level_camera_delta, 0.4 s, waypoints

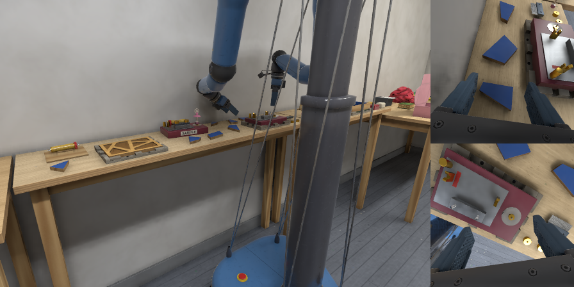R 316 203 1351, -4 100 6, 27 -5 96, 94. L 87 258 1363, 64 64 42, 55 0 -83, 75. Base. Camera 325, 0 31 95, 100 0 0

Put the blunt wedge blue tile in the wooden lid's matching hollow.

R500499499 L506544511500500502500 B500500500
